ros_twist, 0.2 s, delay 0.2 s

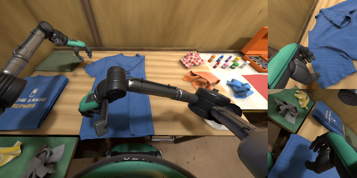R 271 151 919, 0 1 -100, 5 100 1, 34, tips 15 22 125, 21 71 125, 4 71 126, -12 72 121, -28 73 109. L 673 327 917, 3 -3 -100, -65 76 -5, 36, tips 15 -22 124, 21 -72 125, 4 -72 125, -12 -73 121, -27 -74 109. Base. Head 0 46. Camera 137 0 1279, 60 0 -80, 0 -100 0

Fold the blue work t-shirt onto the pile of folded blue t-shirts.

right_twist: {linear: {x: -0.038, y: 0.141, z: -0.051}, angular: {x: 0.01, y: -0.01, z: 0.03}}
right_gripper: {position: 0.034}
right_thumb: {thumb_x: 0.000, thumb_y: 0.000, thumb_z: 0.000}
right_index: {index_x: 0.000, index_y: 0.000, index_z: 0.000}
right_middle: {middle_x: 0.000, middle_y: 0.000, middle_z: 0.000}
right_ring: {ring_x: 0.000, ring_y: 0.000, ring_z: 0.000}
right_little: {little_x: 0.000, little_y: 0.000, little_z: 0.000}
left_twist: {linear: {x: 0.021, y: 0.039, z: -0.024}, angular: {x: 0.00, y: 0.00, z: 0.00}}
left_gripper: {position: 0.035}
left_thumb: {thumb_x: 0.000, thumb_y: 0.000, thumb_z: 0.000}
left_index: {index_x: 0.000, index_y: 0.000, index_z: 0.000}
left_middle: {middle_x: 0.000, middle_y: 0.000, middle_z: 0.000}
left_ring: {ring_x: 0.000, ring_y: 0.000, ring_z: 0.000}
left_little: {little_x: 0.000, little_y: 0.000, little_z: 0.000}
cmd_vel: {linear: {x: 0.000, y: 0.000}, angular: {z: 0.00}}
head: {pan: 0.00, tilt: 0.00}
